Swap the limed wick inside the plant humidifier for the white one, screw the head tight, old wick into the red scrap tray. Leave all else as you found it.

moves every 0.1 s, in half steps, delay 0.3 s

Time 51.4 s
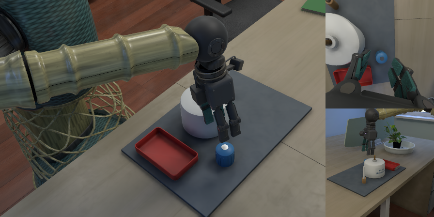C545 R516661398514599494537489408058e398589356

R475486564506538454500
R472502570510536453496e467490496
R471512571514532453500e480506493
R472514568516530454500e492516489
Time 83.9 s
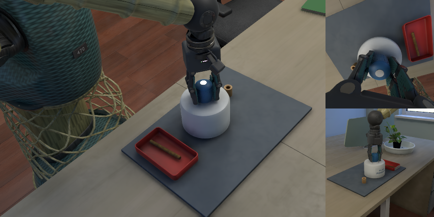C545 R508665427500600500400500494041e408550391

R500498502500530500500
R500498500500510500500
R500500500
hold
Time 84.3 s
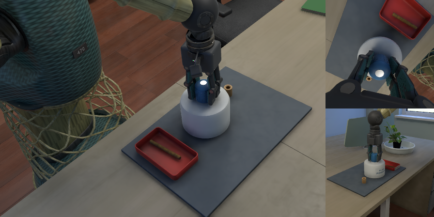C545 R508665427500600500415500553047e409542402

hold
hold
R500500500498458500500
R500500500498416500500
R500502498500404500500
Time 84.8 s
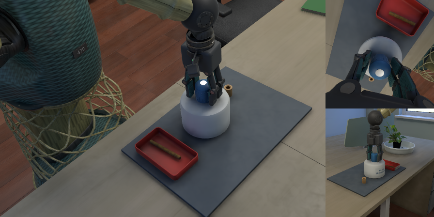C545 R508665427500600500417500556053e409541403

R500502498500402500500
R500500500500402500500
R500500502500402500500
R500500500500402500500
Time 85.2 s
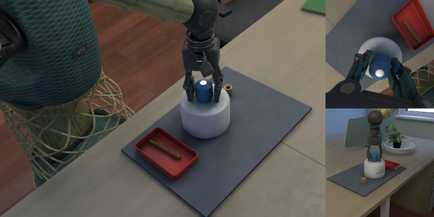C545 R508665427500600500400500510053e408548393

R500500500500402500500
R500500500500400500500
R500502502500402500500
R500500502500402500500
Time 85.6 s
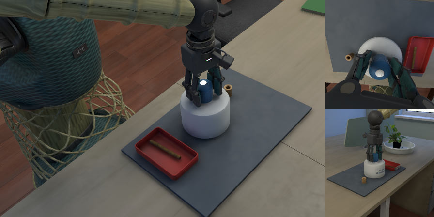C545 R508665427500600500420500439053e407559381

R500500500500410500500
R500500500500444500500
R500500502500480500500
hold
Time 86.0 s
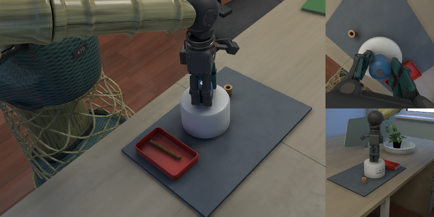C545 R508665427500600500475500403053e408569372

R498500500500500500478
hold
R500500500
hold
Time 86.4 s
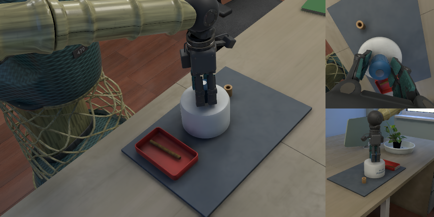C545 R508665427500600500509500400053e408572370

hold
hold
R500502500500516500500
R500508500500544500500
R500514500500564500500
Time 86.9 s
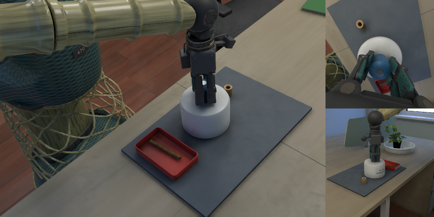C545 R508665427500600500509500400042e407572370

R500516500500570500500
R500516500500570500500
R502514500500568502500
R502514500500570502500
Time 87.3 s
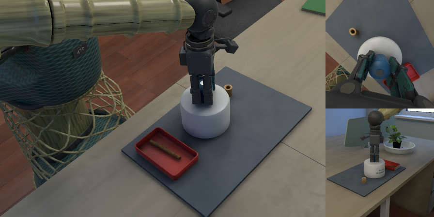C545 R508665427501600500475500403042e407569372

R500514500500570502500
R500514500500570500500
R500514500500570500500
R500514500500562502500
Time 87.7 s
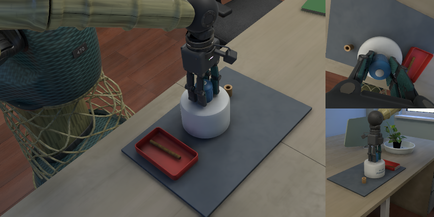C545 R508665427500600500435500424041e407562378

R500514500500552502500
R500514500500544500500
R500512500500540500500
R500514500500536502500
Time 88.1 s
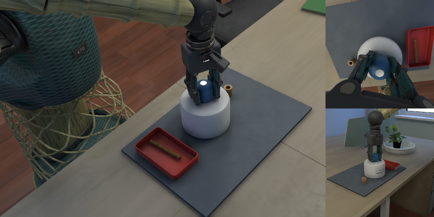C545 R508665427500600500405500470041e408555385

R500512500500530500500
R500512500500522500500
R500514500500514502500
R500514500500510500500
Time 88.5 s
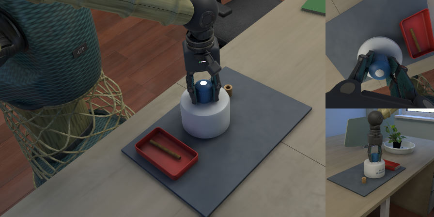C545 R508665427500600500400500497041e408551390

R500514500500508500500
R500512500500508500500
R500512500500510500500
R500512500500510500500
